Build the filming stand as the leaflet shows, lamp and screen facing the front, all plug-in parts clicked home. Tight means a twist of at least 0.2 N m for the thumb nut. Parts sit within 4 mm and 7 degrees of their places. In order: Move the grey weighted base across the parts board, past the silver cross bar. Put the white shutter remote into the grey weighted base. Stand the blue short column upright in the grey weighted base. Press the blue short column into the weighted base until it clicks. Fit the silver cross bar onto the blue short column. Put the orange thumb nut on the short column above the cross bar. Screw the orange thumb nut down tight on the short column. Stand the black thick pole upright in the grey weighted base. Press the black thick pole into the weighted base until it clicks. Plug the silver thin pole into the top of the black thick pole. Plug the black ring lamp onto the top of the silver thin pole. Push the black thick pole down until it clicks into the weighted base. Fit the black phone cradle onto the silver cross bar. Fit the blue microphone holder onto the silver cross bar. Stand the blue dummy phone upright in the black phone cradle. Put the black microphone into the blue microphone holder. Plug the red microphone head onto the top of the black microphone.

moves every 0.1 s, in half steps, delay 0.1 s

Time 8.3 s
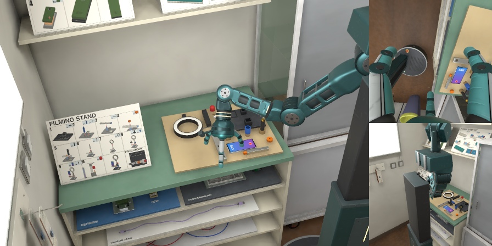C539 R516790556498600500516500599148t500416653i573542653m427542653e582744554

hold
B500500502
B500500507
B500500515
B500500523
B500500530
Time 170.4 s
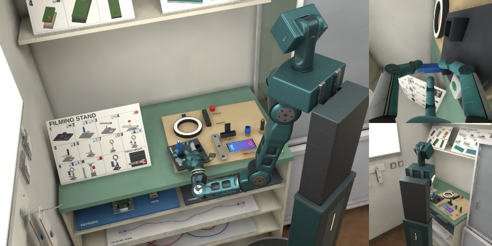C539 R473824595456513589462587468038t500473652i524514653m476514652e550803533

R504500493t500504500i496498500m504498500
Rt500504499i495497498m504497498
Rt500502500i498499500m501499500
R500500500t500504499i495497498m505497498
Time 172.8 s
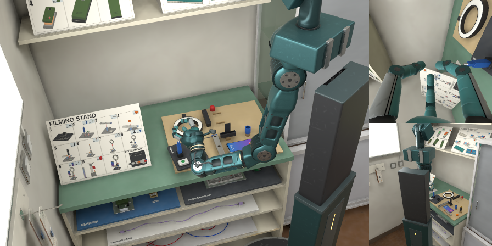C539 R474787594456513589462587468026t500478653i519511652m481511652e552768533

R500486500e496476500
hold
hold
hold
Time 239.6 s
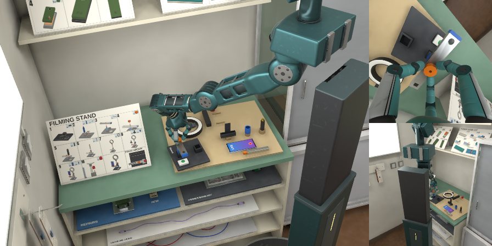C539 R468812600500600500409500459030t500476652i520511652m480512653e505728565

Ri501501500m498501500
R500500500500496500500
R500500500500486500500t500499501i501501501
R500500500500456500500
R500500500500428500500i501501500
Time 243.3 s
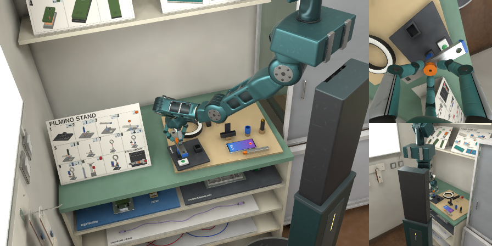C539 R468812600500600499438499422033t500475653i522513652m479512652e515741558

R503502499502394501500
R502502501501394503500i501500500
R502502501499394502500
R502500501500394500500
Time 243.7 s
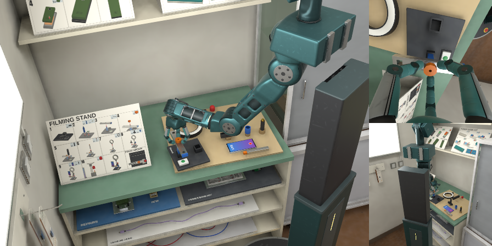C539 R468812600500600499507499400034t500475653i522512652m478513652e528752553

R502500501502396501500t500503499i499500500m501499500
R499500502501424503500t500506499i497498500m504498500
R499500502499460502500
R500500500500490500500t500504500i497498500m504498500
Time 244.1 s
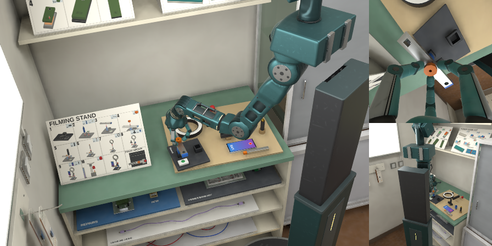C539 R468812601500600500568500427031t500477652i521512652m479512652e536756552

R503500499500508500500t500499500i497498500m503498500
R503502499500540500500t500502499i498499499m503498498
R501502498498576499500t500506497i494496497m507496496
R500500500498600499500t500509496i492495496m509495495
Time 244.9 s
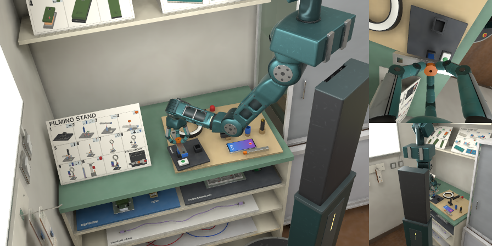C539 R468813601500600499497499400024t500480652i518510651m483510652e526751553

R500500500501606498500
R500498500498600499500
R500498500498590499500
R500498500500574500500t500505498i495496498m505496498
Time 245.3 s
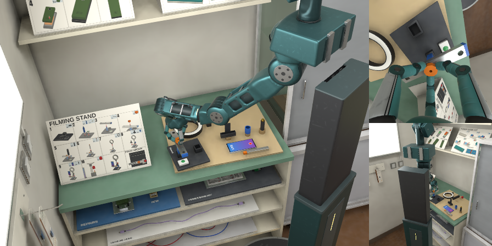C539 R468813601500600500431499428024t500480652i518510651m483510652e514740559

R501498498500548500500t500501500i499499500m501499500
R501498498500522500500t500499500i501500500m499500500
R501498498498502499500t500499500i501501500m499501500
R500500500498482499500t500498499i502501499m498501499
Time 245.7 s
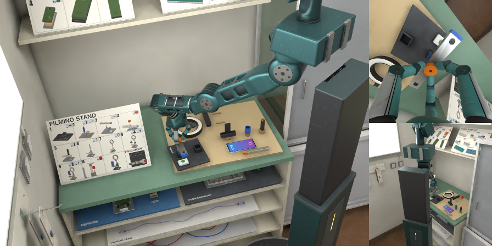C539 R468812601499600500409500458026t500478652i519511652m482510652e506730564

R498500499500450500500
R498500499500422500500
R501500498500406500500t500499501i501501501m498501501
R503500499502398501500t500498501i501501501m498501501
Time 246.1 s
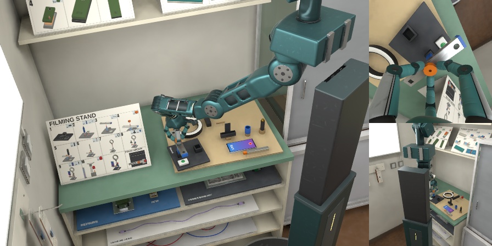C539 R468812601500600499426499433030t500477651i520512651m480511651e512738560

R503502499502394501500
R502500501501394503500
R502500501499394502500i501500500
R502502501500394500500
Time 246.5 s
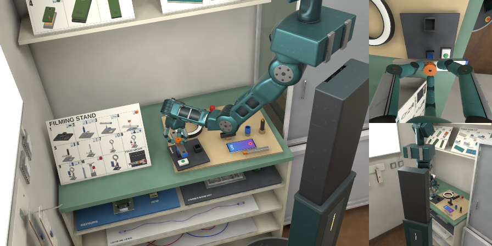C539 R468812600500600499490499400033t500475652i521512652m479512652e525750553

R502500501502394501500m499501500
R502500501501398503500t500502500i499499500m501499500
R502500501501428503500t500504500i497498500m504498500
R499500502500464500500t500504500
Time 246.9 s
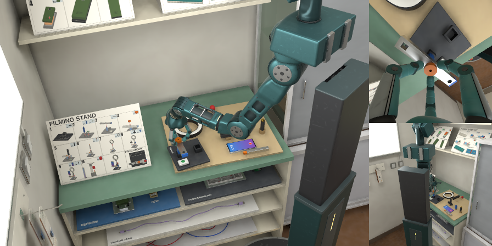C539 R468812600500600499560499420033t500475652i522513652m478513652e535755552

R500500500500488500500t500504500i497498500m504498500
Rt500503500i497498500
Rt500502499i497498498m504498498
Rt500505497i493496496m508496496
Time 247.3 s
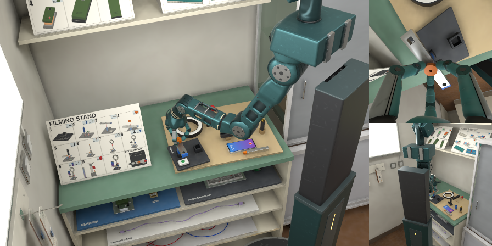C539 R468812601500600500573500431026t500479653i519511652m481511653e536756552

Rt500508496i490494495m511494494
hold
R500500500500502500500m509495496
R500500500500506500500
R500500500500526500500
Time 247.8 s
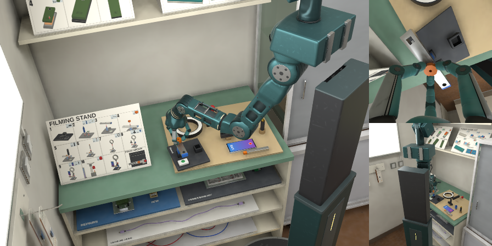C539 R468812601500600500572500431024t500480652i518511651m483510652e536756552

R500500500498562499500
R500500500498592499500
R500500500501604498500
R500500500501608498500
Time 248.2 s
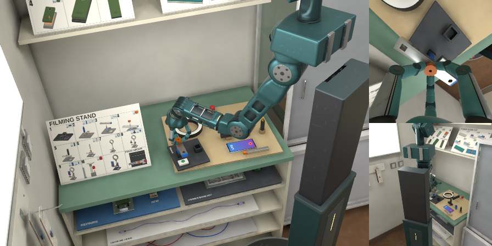C539 R468812601500600499541499409024t500480652i518510651m483510652e533755552

R500500500501608498500
R500500500500606500500
R500500500500604500500
R500498500501602498500
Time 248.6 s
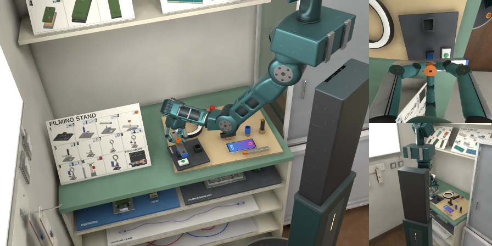C539 R468813601499600499468499405024t500480652i518510651m483510652e521748555

R500498500499594497500
R500500500498584499500t500506497i493496497m508495496
R500498500500558500500t500503499i497498499m503498499
R500498500500532500500t500499500i501500500m499500500
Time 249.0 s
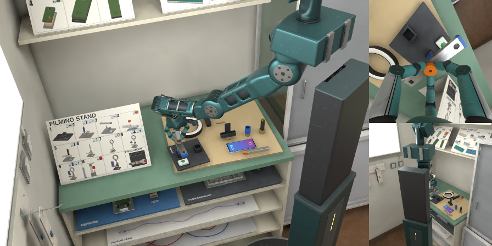C539 R468813601500600500416500446024t500480652i518510651m483510652e509734562

R500498500498508499500t500499500m499501500
R500500500498494499500t500498500i501501500m498501500
R500500500500464500500t500498500i502501500
R500500500500432500500
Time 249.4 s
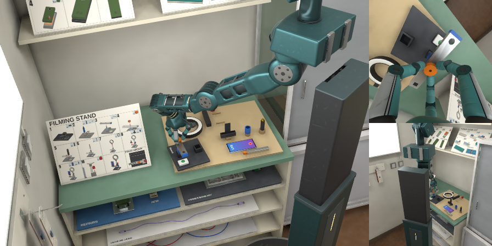C539 R468812601500600499410500456028t500478652i519511652m481511652e506729565

R503500499500410500500
R501500498501400503500m499501500
R501502498501396503500t500499500m498501500
R503500499502394501500i501500500
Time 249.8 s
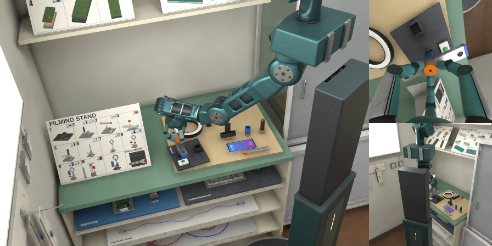C539 R468812601500600499448499415031t500476652i521512652m480512652e517743557

R502500501502394501500t500498500
R502500501500394500500
R502502501500394500500
R502500501499394502500m499500500
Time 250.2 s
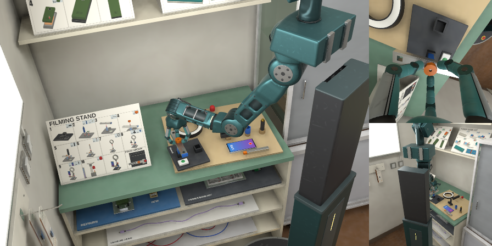C539 R468812600500600499520499402034t500474652i522512652m478512652e529753552

R502500501501414503500t500504500i497498500m503498500
R499500502501450503500
Rt500504500m504498500
R500502500500502500500t500504500i497498500m504498500
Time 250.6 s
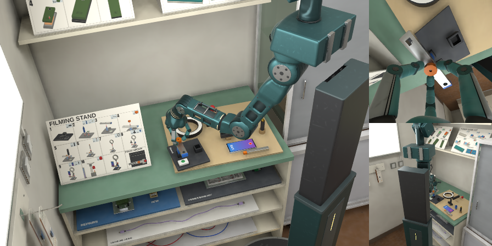C539 R468812601500600500571500429029t500477652i520511652m480511652e536756552

R501500498500530500500t500501499i498499499m502499499
R501500498498566499500t500504498i494496497m506497497
R501502498498594499500i493496497m507496497
R500500500501606498500t500505498
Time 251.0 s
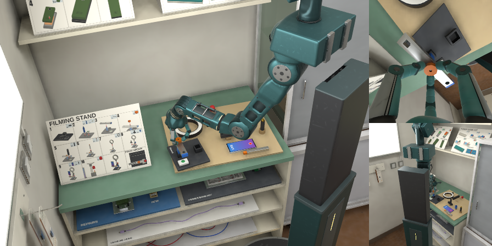C539 R468812600500600499556499417026t500478652i518511652m482510652e534755552

R500500500501608498500t500506498i493496497m507496497
R498500499501608498500t500507497i492495496m508495496
R498500499501608498500
R498500499501606498500
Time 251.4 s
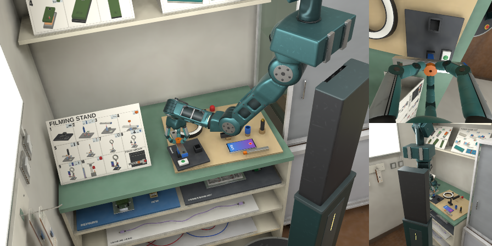C539 R468812601500600499484499401024t500479652i518510651m483510652e524750554

R500498500500600500500m508495496
R500498500500592500500
R500498500498582499500t500505498i494496497m506496497
R500498500498558499500t500502499i498498499m503498499
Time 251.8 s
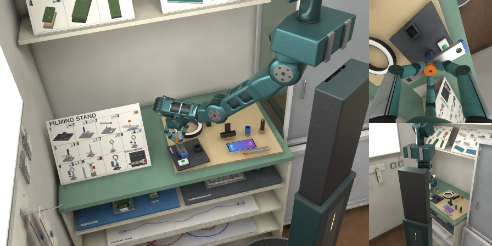C539 R468813601499600500424500435024t500479651i518510651m483510652e512738560

R500498500500530500500t500499500i501500500m499500500
R500498500500506500500t500499500
R500498500500490500500t500498500i501501500m498501500
R500500500500460500500
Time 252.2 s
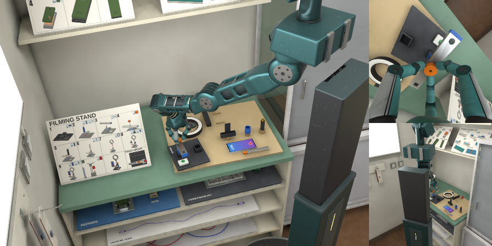C539 R468812601500600500409500458027t500478652i519511652m481511652e506729564

R500502500500430500500
R501502498500408500500
R501500498500400500500i502501500m498501500
R503500499500396500500t500499500
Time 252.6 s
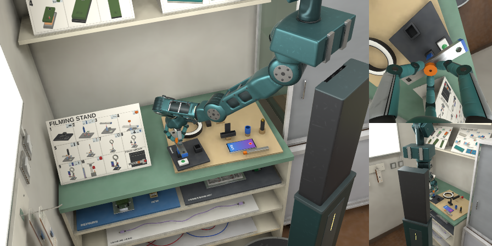C539 R468812601500600499435499424029t500476652i520511652m480511652e514741559

R502500501500394500500
R502500501501394503500t500499501
R500500500501394503500i501500501
R503502499502394501500m499501501
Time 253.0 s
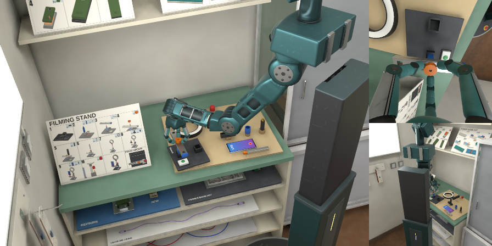C539 R468812601500600499504499400033t500475652i521512652m479512652e527751553

R502500501500394500500
R502500501499418502500t500505500i496498500m503498500
R499500502501454503500i495497500m505497500
Rt500505500
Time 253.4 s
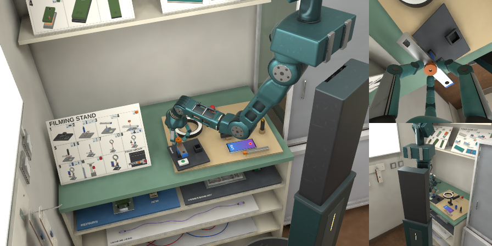C539 R468812600500600499567499425033t500476653i521512653m478513653e535756552

R500502500500502500500t500502499i498499499m502499499
R500502500498532499500t500505498i494496497m506497497
R501502498498570499500t500508497i490494495m510494495
R501500498498598499500t500506498i493496497m507496497
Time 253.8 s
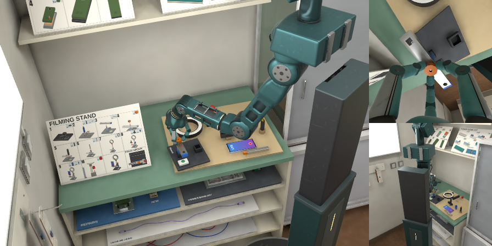C539 R468812601500600500566500425026t500480652i518511652m481511652e535756552

R500500500501606498500i493496497m507496497
R500500500501608498500t500507497i492495496m508495496
R501500498501606498500i491495496m509495496
R500500500501606498500t500508496i490494495
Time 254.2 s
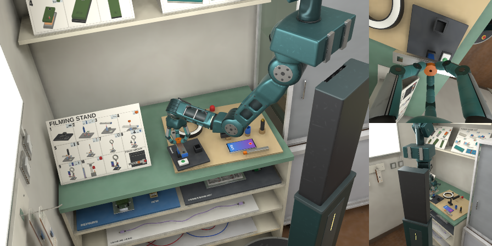C539 R468812601500600499501499400024t500480652i518510652m482510652e527751553

R498500499499606497500m510494495
R500500500498600499500
R500498500500590500500
R500498500500580500500t500506498i493496497m507496497
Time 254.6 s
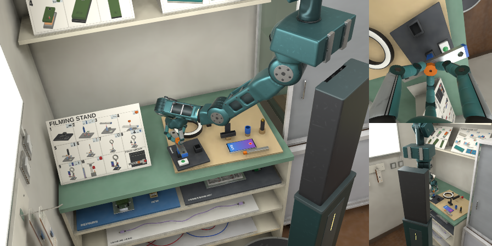C539 R468813601500600499433499425024t500480652i518510652m482510652e514740559

R500498500501554498500t500502499i498499499m502499499
R501498498498528499500t500499500i501500500m499500500
R501498498498510499500t500499500m499501500
Rt500498500i501501500m499501500
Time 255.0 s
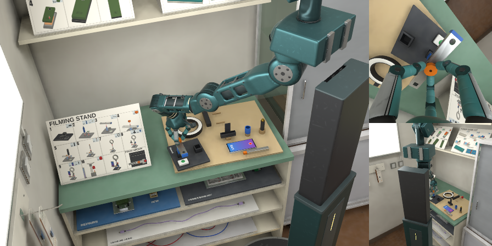C539 R468812601500600500409500458026t500479652i518511652m481511652e506729564

Rt500498500i502501500m498501500
R500500500t500498500
hold
Rt500499500i501501500
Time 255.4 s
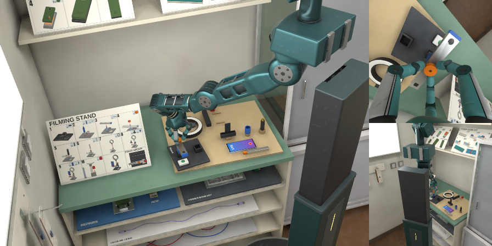C539 R468812600500600499409500459031t500477652i520512652m479512652e505728565

Rt500499500
R500500500502496501500t500499500i501501500m499500500
R498500499502486501500t500499500
R500502500500456500500t500499500
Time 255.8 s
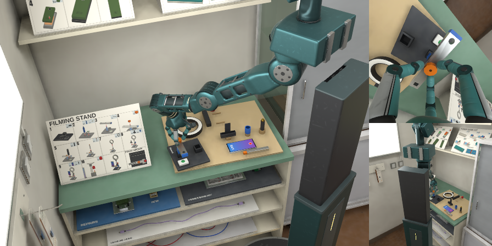C539 R468812601500600500410500457033t500475652i521512652m478512652e506729565

R500500500500426500500
R503500499500408500500
R501500498500400500500
R500500500500396500500
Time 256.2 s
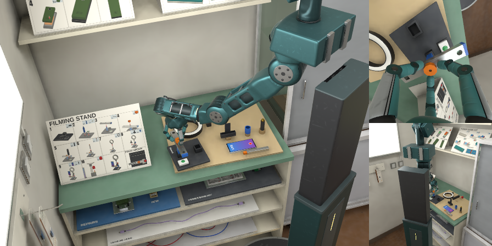C539 R468812601500600499443499418034t500474652i522513652m478513652e515741558

R501502498502394501500
R502500501501394503500
R502500501499394502500
R502500501499394502500
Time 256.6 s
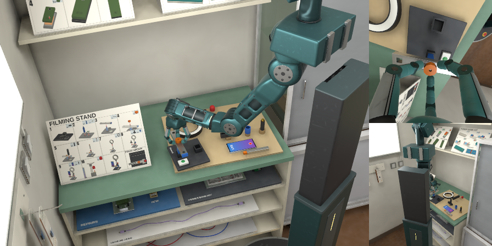C539 R468812600500600499514499401034t500474652i522513652m478513652e527752553

R502502501502396501500t500501500i499500500
R502500501502420501500t500505500i496498500m504498500
R500500500502456501500
R500500500499488502500t500505500i496498500m504498500
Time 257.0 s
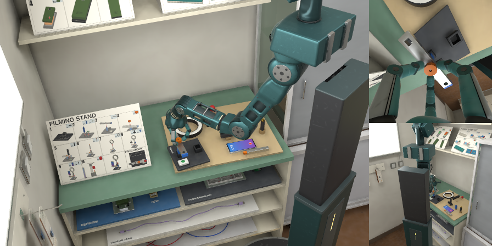C539 R468812601500600500570500429030t500477652i520512652m480512652e535756552

R500502500497504501500t500501499i498499499m501499499
R500502500498536499500t500503498i494497497m504497498
R501502498499574497500t500505497i492495496m507496496
R499500497500600500500m507496497
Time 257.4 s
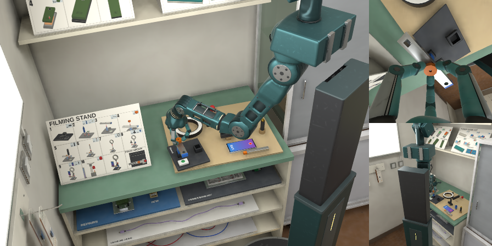C539 R468812601500600499560499420025t500479652i518511652m482511652e535756552

R498500499500606500500t500506498i492496497m507496497
R498500499501608498500t500507497i491495496m508495496
R498498499501608498500
R498498499501606498500t500507497
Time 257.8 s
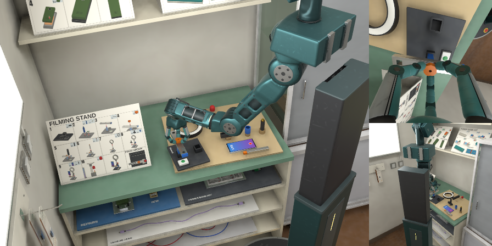C539 R468813600499600499490499401024t500480651i518510652m482510651e527751553

R497498501501606498500
R499498502499600497500m508495496
R500498500499592497500
R500498500499580497500
